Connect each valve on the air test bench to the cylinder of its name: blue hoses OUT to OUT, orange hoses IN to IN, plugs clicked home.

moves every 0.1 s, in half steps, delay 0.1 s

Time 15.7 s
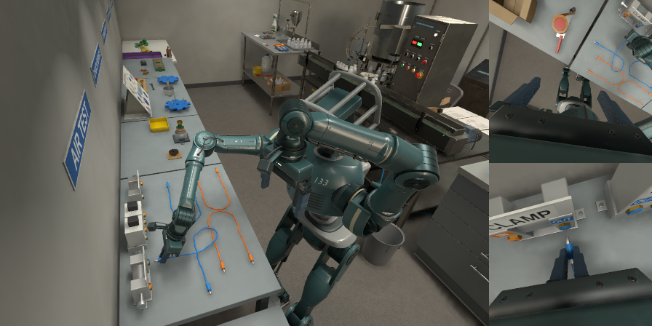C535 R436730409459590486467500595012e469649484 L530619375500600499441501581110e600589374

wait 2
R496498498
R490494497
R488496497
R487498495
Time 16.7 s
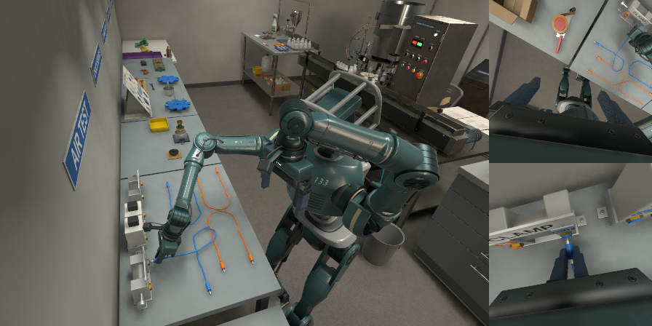C535 R432729407460590486467500594012e469650483 L530619375500600499441501581110e600589374

hold
hold
hold
R481500496497500508500
R469500493495500513500
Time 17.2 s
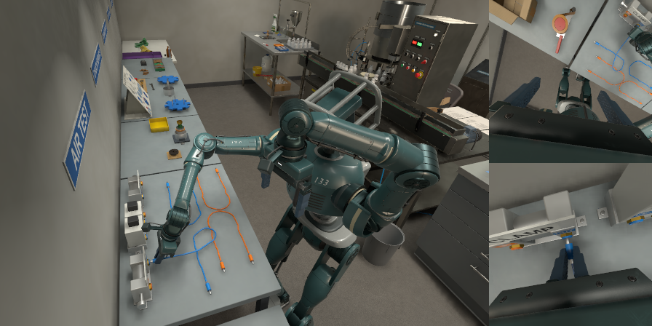C535 R432729407460591486467500594012e469650483 L530619375500600499441501581110e600589374

R463500492495500513500
R457498492497500510500
R455498492
hold
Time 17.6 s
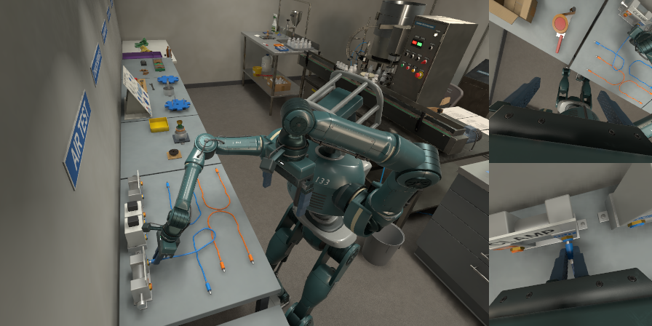C535 R431729407457589485467500594012e469651482 L531618375500600499441501581110e600589374

hold
R467500495
R480500498
R492500501499502506500e502488500
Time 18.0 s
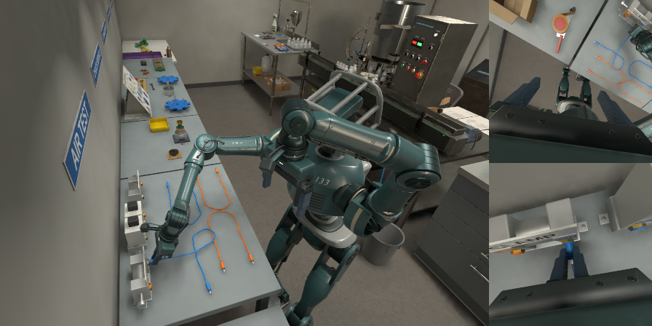C535 R430729406457589485466500594011e469651482 L531618375500600499441501581110e600589374

R500500502
R506500503
R506500503500500500500
hold
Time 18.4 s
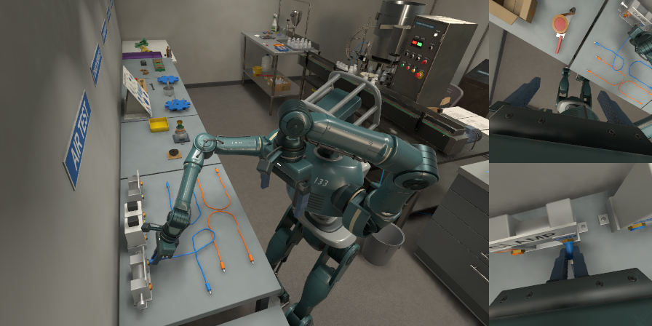C535 R429729406455588485467500594011e469649482 L529619374500600499441501581110e600590374

hold
hold
R506500503500502498516
hold
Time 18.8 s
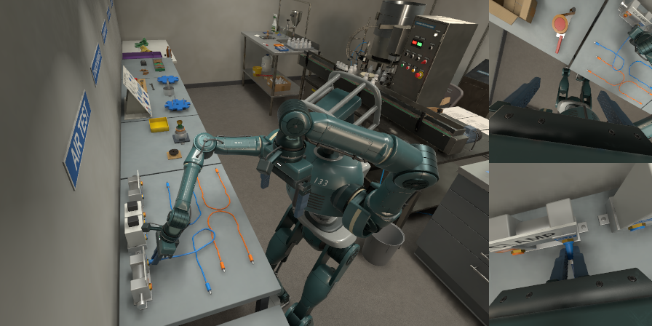C535 R429729406455588484467500594011e469649482 L529619374500600499441501581110e600590374

hold
hold
R500498502
R504484504500506500500
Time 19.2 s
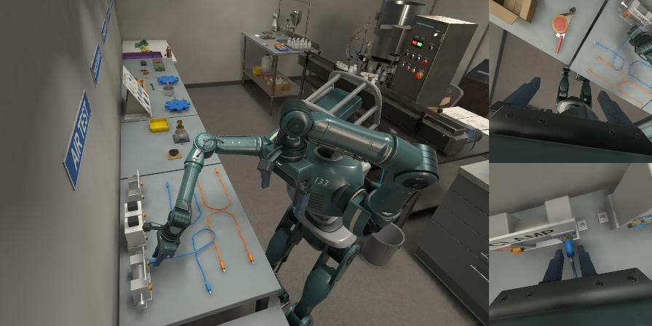C535 R430729407456588485467500595027e470649482 L530619375500600499441501581110e600590374

R509466507500514500500
R512452521500524500500
R516450541500530500500
R519460566500534500500
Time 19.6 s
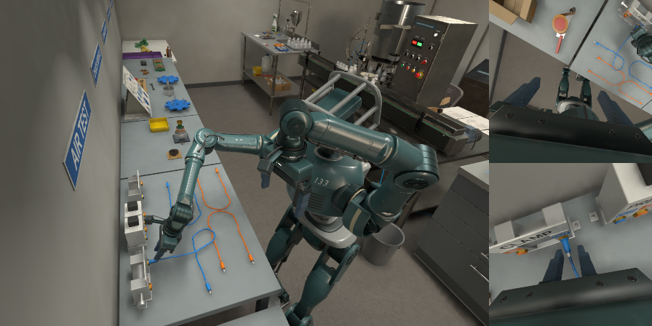C535 R432723409454588489477500597027e470646484 L530619374500600499441501581110e600590374

R517476593500536498500
R517492607500536498500
R515500613502534498500e496502585
R515502615502532498500e500508586
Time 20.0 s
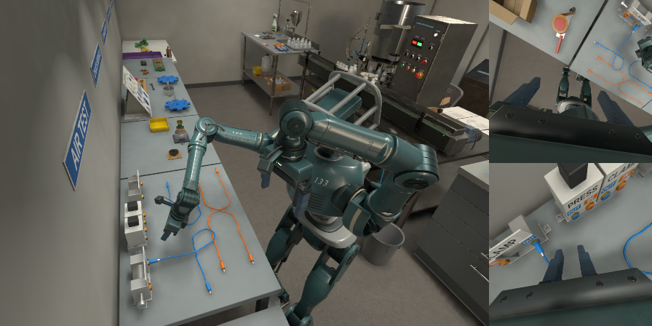C535 R436717430453589502505500600027e469640496 L530619375500600499441501581110e600590374

R515504615500532498500e507508590
R516504617500534498500e511522595
R515502615500534498500e515530595
R515502615500534498500e523524590
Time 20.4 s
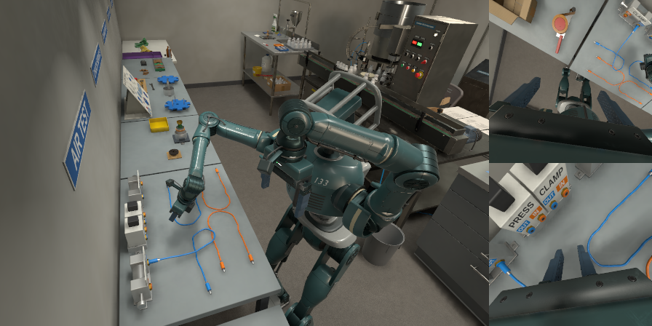C535 R440718455457589513529500596027e471643516 L530619374500600499441501581110e600590374

R515504615502532498500e531524593
R516504617502532498500e537538591
R513502615500534500500e545536590
R515502615500534500500e553532587
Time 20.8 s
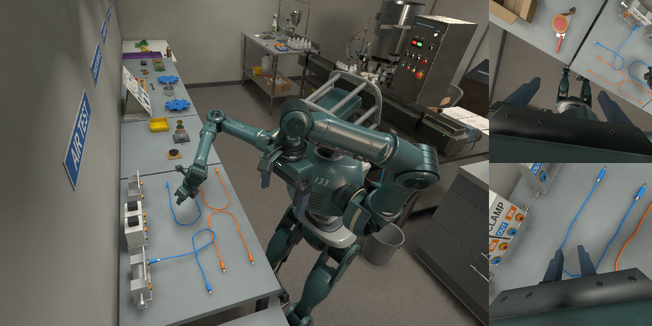C535 R443718479462590522551500586027e477650536 L530619374500600499441501581110e600589374

R517502615500532498500e560532580
R515502615500532498500
R515504615500532500500
R517504615502534500500
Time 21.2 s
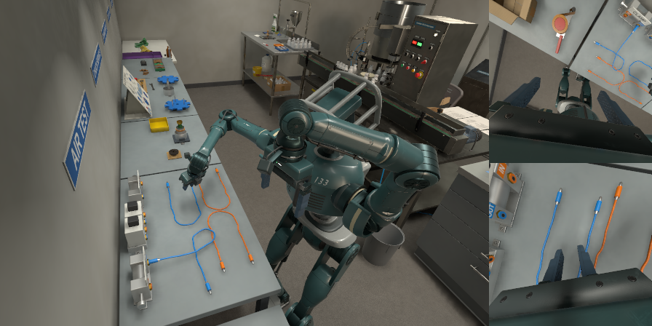C535 R446719503469590530570500572027e490657554 L530619374500600499441501581110e600589374

R515506611502534498500
R517514611500534498500
R517524609500536500500e570536537
R516532599500534500500
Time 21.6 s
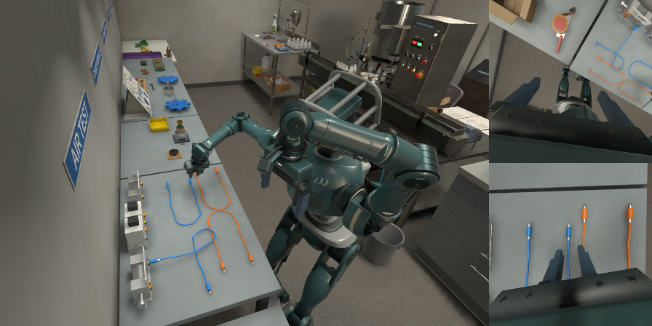C535 R450722527478591536585500552027e506665566 L530619374500600499441501581110e600589374

R512538583502532500500
R510532559502524500500
R506524540500516500500
R504512520500508500500
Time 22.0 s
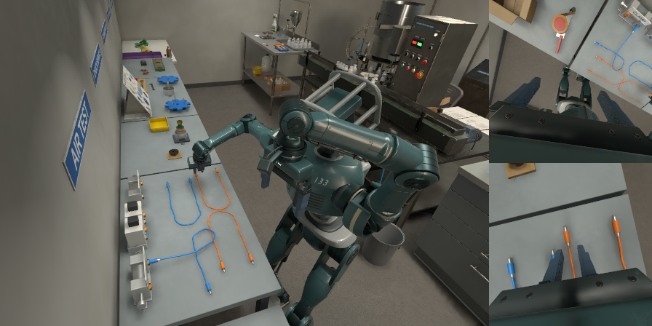C535 R452729543486591540594500533027e515669570 L530619374500600499441501581110e600589374

hold
hold
hold
R500500500
hold
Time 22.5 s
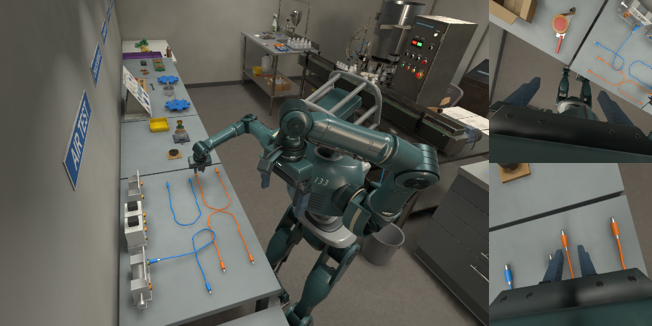C535 R452730544487591540595500531027e516669571 L530619374500600499441501581110e600589374

hold
R491510507
R483520516500498500500
R480532520500496500500
R482540520
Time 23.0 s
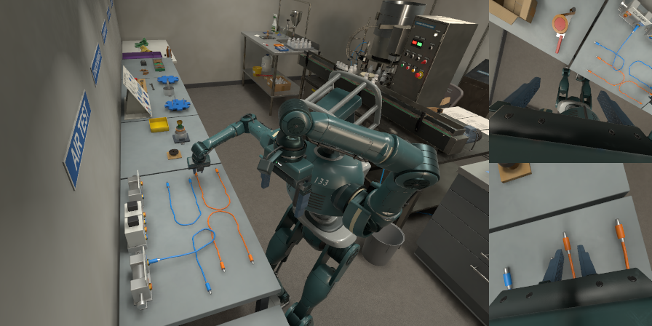C535 R450732546487591540595500532027e516669570 L530619374500600499441501581110e600589374

R487538513
R493530507
R496516502
hold
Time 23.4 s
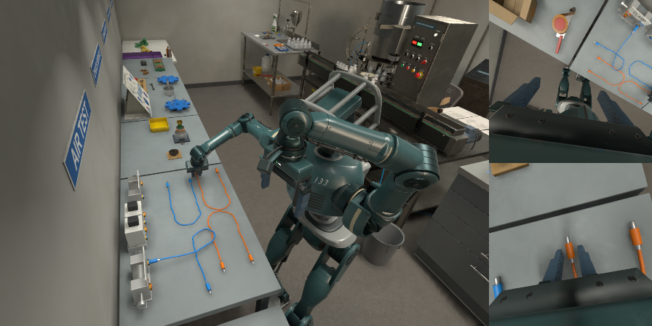C535 R447739549487591540595500533027e513667570 L530619375500600499441501581110e600589374

hold
R500502502500498500472
hold
R500504500
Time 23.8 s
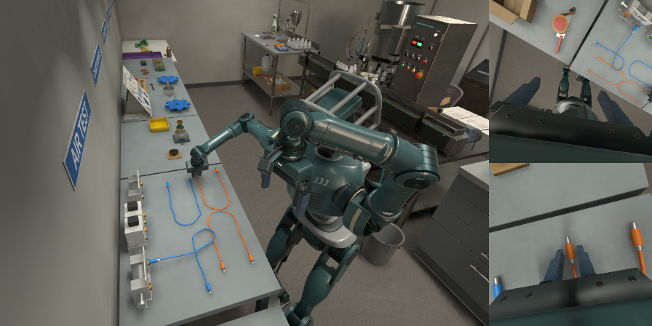C535 R447740549486591540594500533021e513667570 L530619374500600499441501581110e600589374

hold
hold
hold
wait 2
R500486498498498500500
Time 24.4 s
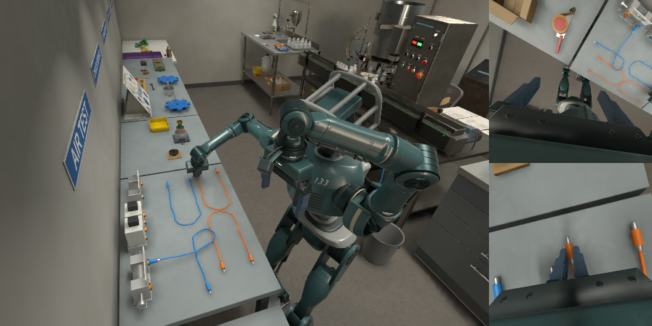C535 R447740549486591540594500533011e513667570 L530619374500600499441501581110e600589374

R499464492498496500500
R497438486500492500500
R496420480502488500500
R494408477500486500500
